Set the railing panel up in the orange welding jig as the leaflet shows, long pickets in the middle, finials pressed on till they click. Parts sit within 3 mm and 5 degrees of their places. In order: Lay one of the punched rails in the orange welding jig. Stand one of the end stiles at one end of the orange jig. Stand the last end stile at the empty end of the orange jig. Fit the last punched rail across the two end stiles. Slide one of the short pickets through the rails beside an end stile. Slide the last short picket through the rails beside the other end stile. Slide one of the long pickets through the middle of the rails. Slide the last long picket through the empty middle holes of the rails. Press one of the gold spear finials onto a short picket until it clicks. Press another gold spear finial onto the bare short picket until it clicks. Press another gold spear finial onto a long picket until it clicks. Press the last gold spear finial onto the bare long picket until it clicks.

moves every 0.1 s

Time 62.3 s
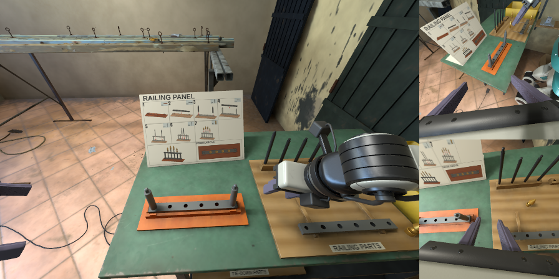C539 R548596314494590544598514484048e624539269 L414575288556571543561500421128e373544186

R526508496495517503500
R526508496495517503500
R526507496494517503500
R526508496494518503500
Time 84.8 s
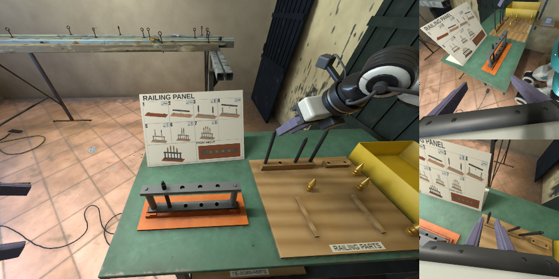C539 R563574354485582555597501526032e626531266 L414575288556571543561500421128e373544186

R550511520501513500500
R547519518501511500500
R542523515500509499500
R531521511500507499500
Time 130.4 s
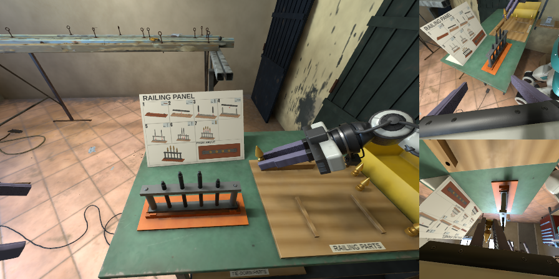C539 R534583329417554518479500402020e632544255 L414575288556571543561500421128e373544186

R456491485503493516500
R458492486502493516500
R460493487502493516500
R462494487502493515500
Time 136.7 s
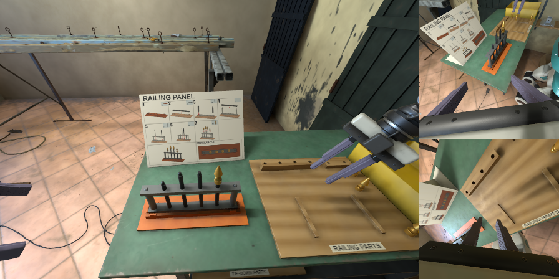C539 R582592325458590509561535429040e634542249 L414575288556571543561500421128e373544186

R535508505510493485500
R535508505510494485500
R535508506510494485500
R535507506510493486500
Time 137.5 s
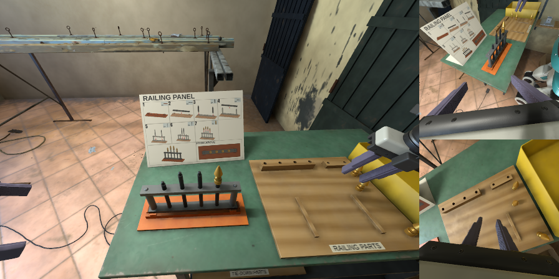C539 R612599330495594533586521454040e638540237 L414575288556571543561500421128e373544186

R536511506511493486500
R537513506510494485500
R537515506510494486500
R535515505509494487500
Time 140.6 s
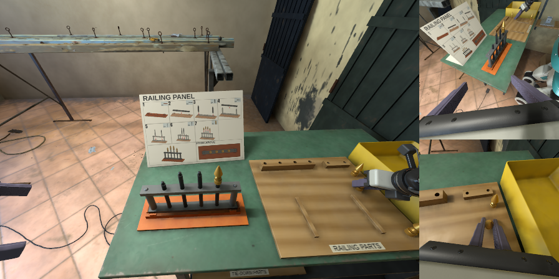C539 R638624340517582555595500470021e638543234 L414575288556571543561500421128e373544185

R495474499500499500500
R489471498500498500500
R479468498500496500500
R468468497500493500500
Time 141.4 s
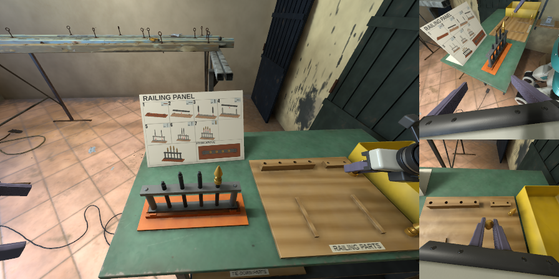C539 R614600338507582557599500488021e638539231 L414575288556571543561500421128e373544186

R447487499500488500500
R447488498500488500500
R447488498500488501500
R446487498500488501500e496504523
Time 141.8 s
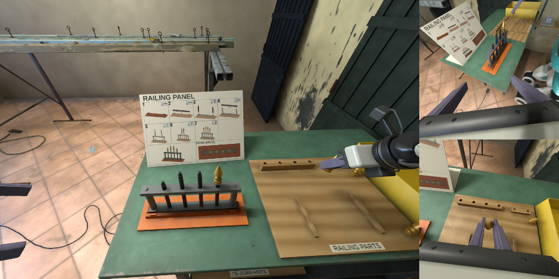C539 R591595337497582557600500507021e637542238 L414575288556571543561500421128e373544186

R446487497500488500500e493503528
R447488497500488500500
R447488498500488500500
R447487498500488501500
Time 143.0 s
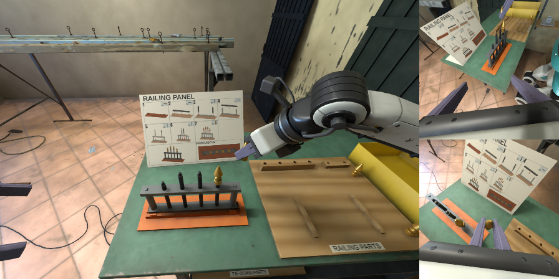C539 R521579333468582547582500557021e612544282 L414576288556571543561500421128e373544185

R447487496500489501500
R448487496501488500500
R448487496501488500500
R447488496500488501500
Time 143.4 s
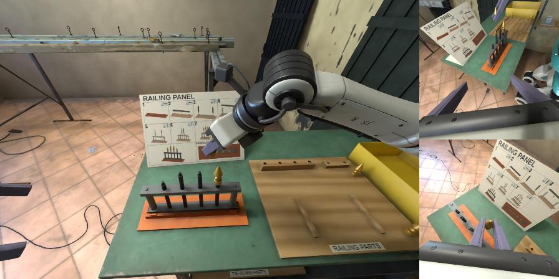C539 R498573332460582541571500570021e595541294 L414576288556571543561500421128e373544186

R448491491500488501500
R450494485501488501500
R453501477501489501500
R459510473500490501500
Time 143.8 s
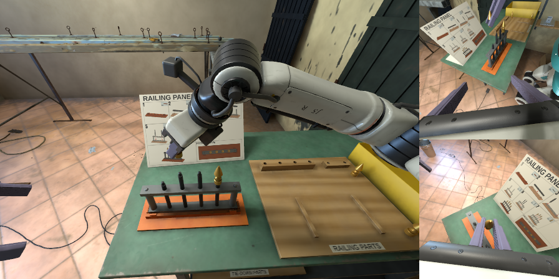C539 R476571326454582533558500582021e579538300 L414576288556571543561500421128e373544186

R471521478500493500500
R483529486500496500500
R492527493
R498521497
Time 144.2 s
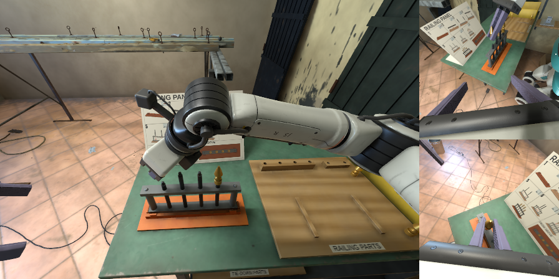C539 R467582319451582530552500586021e573544301 L414576288556571543561500421128e373544185

R500511499
hold
hold
R500502500
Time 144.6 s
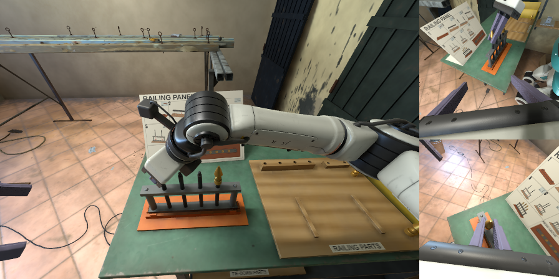C539 R467585319451582530552500586021e573545301 L414576288556571543561500421128e373544186

R500505500
R500508500
R501508500
R501508500
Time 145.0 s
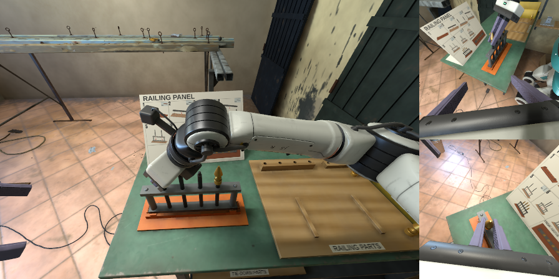C539 R467588318451582530552500586021e574547300 L414576288556571543561500421128e373544186

R500507500
R500508500
R500508500
R501510500
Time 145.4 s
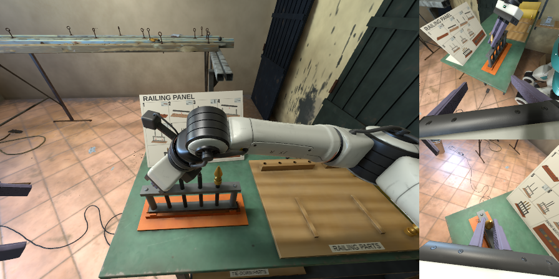C539 R467590319450581530552500586021e574548300 L414576288556571543561500421128e373544186

R502512500
R502513500
hold
hold
R502507499
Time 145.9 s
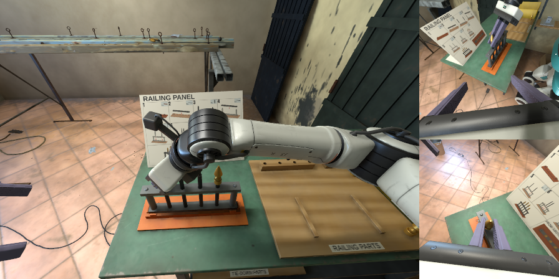C539 R467590319450581531552500586021e574549300 L414576288556571543561500421128e373544186

R502503499498500498515
R501501500
hold
hold
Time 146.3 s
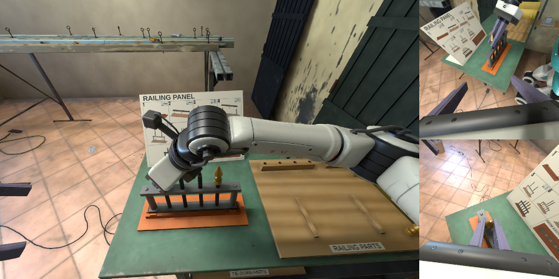C539 R467590319451582530552500586031e574548300 L414575288556571543561500421128e373544186

hold
hold
hold
hold
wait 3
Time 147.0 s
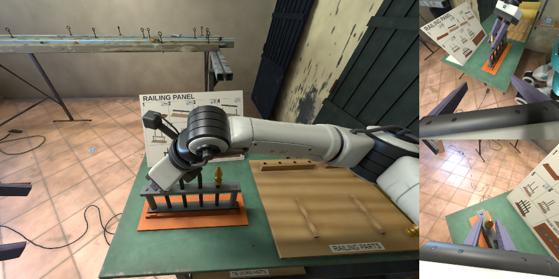C539 R467590319451582529552500586036e574548300 L414575288556571543561500421128e373544186

R502491499
R504481497
R507471496
R509466494
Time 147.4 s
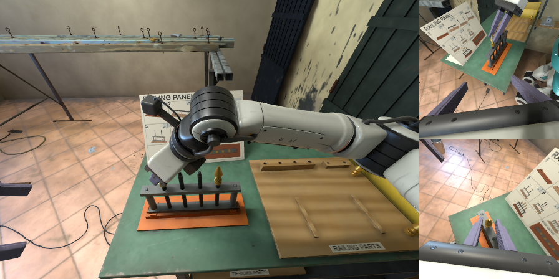C539 R469581317451582529552500586036e575544300 L414576288556571543561500421128e373544186

R513465491500501500500
R520469488500502500500
R531478483500505499500
R541488480500507499504
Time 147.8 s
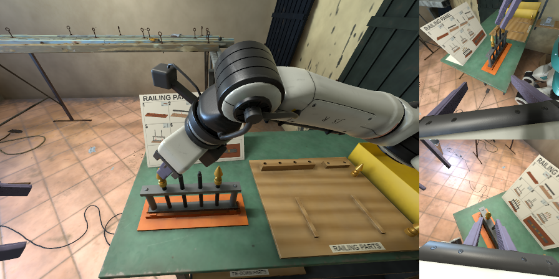C539 R480569311453582532556500583036e582536299 L414576288556571543561500421128e373544186

R549497487500509500500
R553504497499510500500
R553509507499510500500
R552511513499510499500
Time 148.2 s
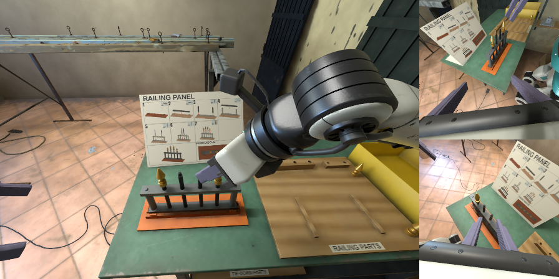C539 R503571311458582539568500574040e600538291 L414576288556571543561500421128e373544186

R552511516500510499500
R552511516500510499500
R552511516500511500500
R552511516499511500500
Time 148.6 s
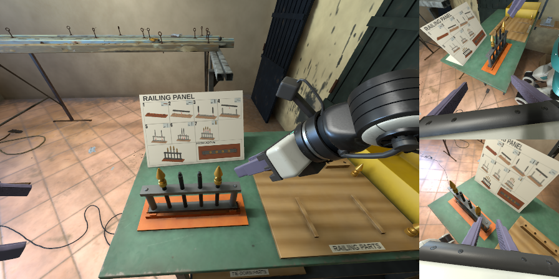C539 R525575318464582545578500562040e618542276 L414575288556571543561500421128e373544185

R552511516499510499500
R552510516500510499500
R552510516500510500500
R552510516500510500500
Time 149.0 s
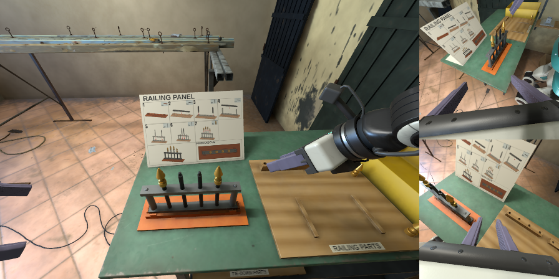C539 R548580325471582549587501550040e630543259 L414575288556571543561500421128e373544186

R552511516500511499500
R552511516500511499500
R552510516500510500500
R552510515500510500500
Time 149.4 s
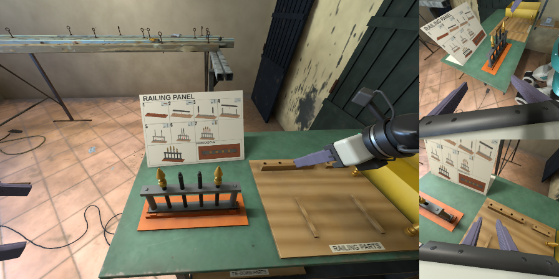C539 R571584332479582553593501536040e636542244 L414576288556571543561500421128e373544186

R552510515500511499500
R553510515501511499500
R553510515501510500500
R552511515500510500500
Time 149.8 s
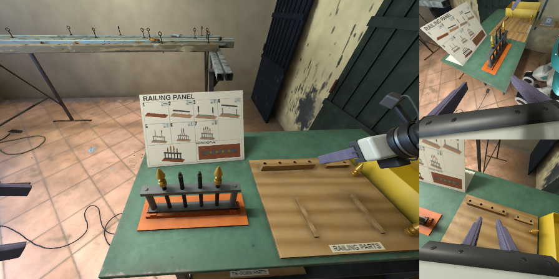C539 R594589338487582556598501521040e638540235 L414576288556571543561500421128e373544186

R552510516500510499500
R552510515500511499500
R552511514500511500500
R551514514501510500500
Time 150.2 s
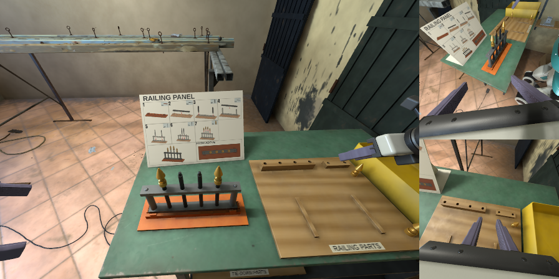C539 R616594345496582557600501506040e638540234 L414576288556571543561500421128e373544186

R550517513501510499500
R549521512500510499500
R545524511500509500500
R541526509500508500500
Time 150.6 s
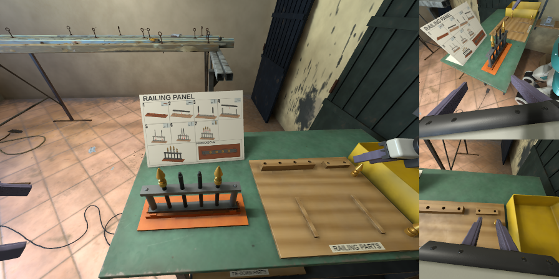C539 R637603349504582557600501492040e638542236 L414576288556571543561500421128e373544185

R531522506500506499500
R520515503501504499500
R510507502
hold
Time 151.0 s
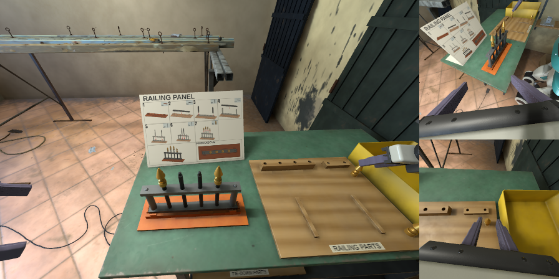C539 R645609351507582557599500488040e637544238 L414576288556571543561500421128e373544186

hold
hold
hold
R499507502
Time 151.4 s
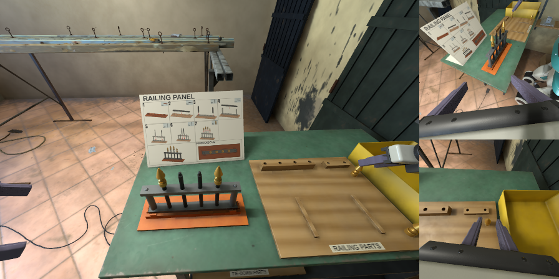C539 R645609351507582557599500488040e637544238 L414576288556571543561500421128e373544186

R499515505
R499520507
R501521508e497506511
R500522508e497505512
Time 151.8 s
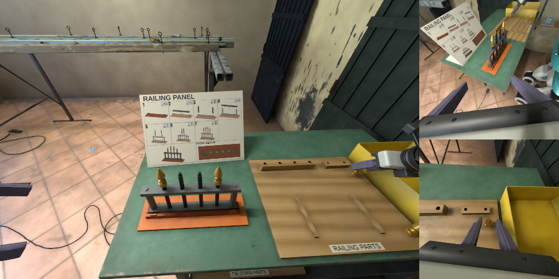C539 R645618354507582557599500488040e636547242 L414576288556571543561500421128e373544186

R501521508
R501519506
R501516505
R500509503
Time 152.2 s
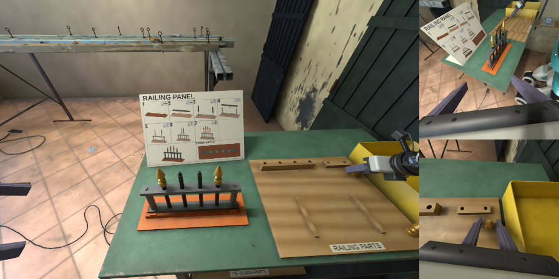C539 R645625357507582557599500488040e635549246 L414575288556571543561500421128e373544186

hold
hold
R501500500500500500460
hold
R500500500
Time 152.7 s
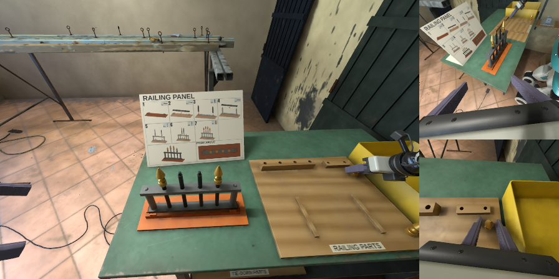C539 R645625357507582557599500488040e635549246 L414575288556571543561500421128e373544186

hold
hold
hold
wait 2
R499491500
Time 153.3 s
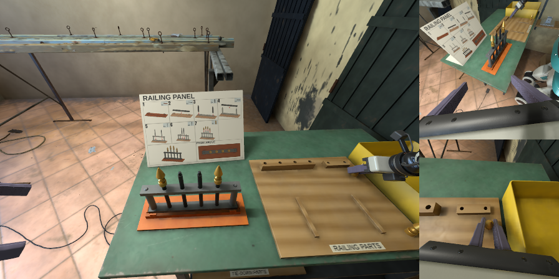C539 R645625357507582557599500488021e635549246 L414575288556571543561500421128e373544186

R496481499
R485473497500498500500
R474470494499495500500
R463469493499492500500
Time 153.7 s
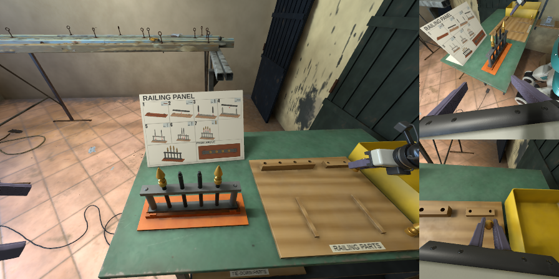C539 R639615355505582557600500491021e636546243 L414575288556571543561500421128e373544186

R456470492500491500500
R450476492500490501500
R447481492500490501500
R445484493500489501500
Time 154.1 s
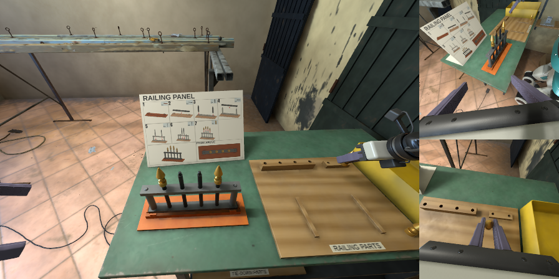C539 R618604352498582557600500505021e637544240 L414575288556571543561500421128e373544186

R445485493500489500500
R446485493500489500500
R446486492500489500500
R446486492499489501500
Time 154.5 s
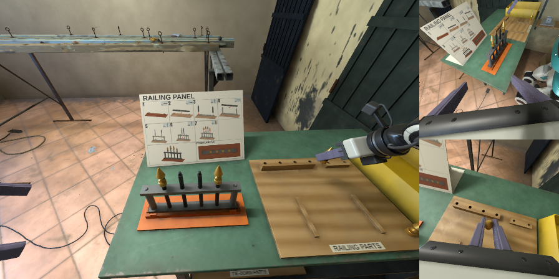C539 R594598349489582556598499521021e636544243 L414575288556571543561500421128e373544186

R445485493499489501500e495500518
R445485492500489500500
R446486492500490500500
R446486492500490501500
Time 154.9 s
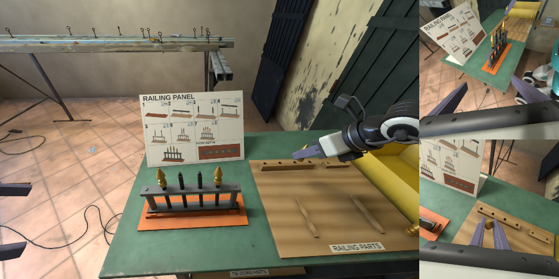C539 R571592345480582553593499536021e633545253 L414576288556571543561500421128e373544186

R446485492500489501500
R446485492500489500500
R446485492500489500500
R446485492500489500500
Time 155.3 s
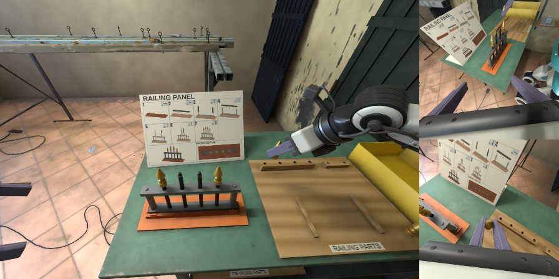C539 R547585342471582549586500551021e626547266 L414576288556571543561500421128e373544186

R447486492500490501500e478495531
R447486492500490501500
R446485492500489501500
R446485491500489500500
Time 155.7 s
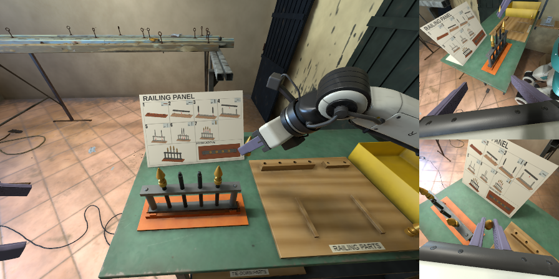C539 R524579338464582544577500564021e615544280 L414575288556571543561500421128e373544186

R446485491500489500500
R446485490500490500500
R447486488500490501500
R449489482501490501500
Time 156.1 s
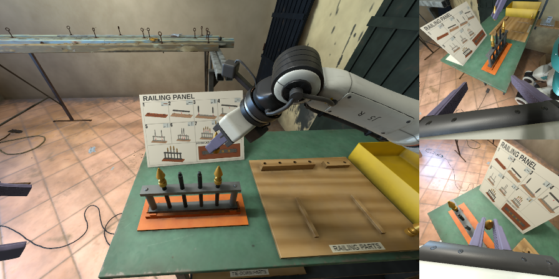C539 R500573334457582538566500575021e598541292 L414575288556571543561500421128e373544186

R453493475501490501500
R458498470500491500500
R465503470500492500500
R479510480
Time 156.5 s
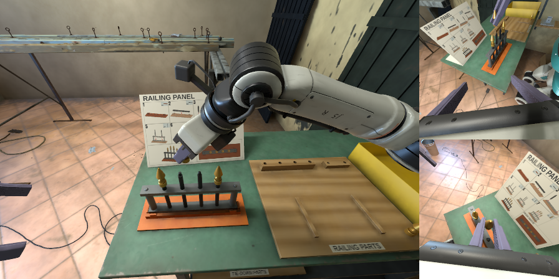C539 R482571322453582532556499583021e585539298 L414575288556571543561500421128e373544186

R492515492
R498511498
hold
hold
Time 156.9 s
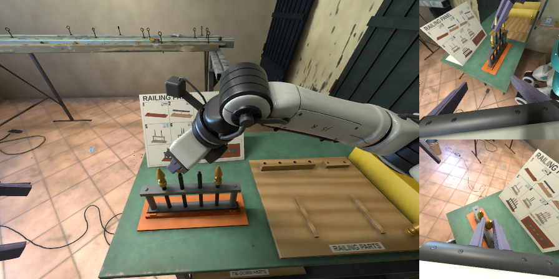C539 R479576320452582532555500584021e584541298 L414575288556571543561500421128e373544186

hold
R501500501
hold
R500500500
hold
R500501500
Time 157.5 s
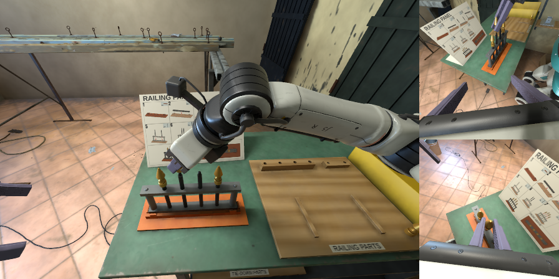C539 R480576320452582532555500584021e584541298 L414575288556571543561500421128e373544186

R500504500
R500507500
R500508500
R501507499
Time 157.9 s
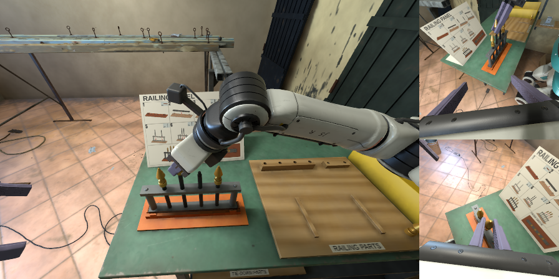C539 R480579320452582532555500584021e584543298 L414575288556571543561500421128e373544186

R501507499
R500508500
R500509500
R501508499
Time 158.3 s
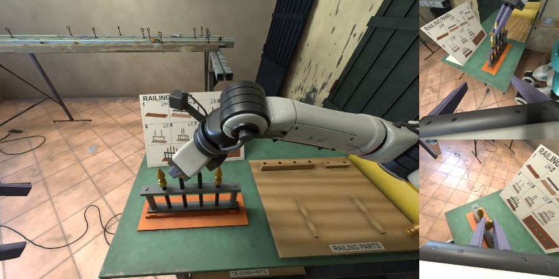C539 R479581320451581532555500584021e585545298 L414575288556571543561500421128e373544186

R501512499
R501513500
hold
hold
R502507500
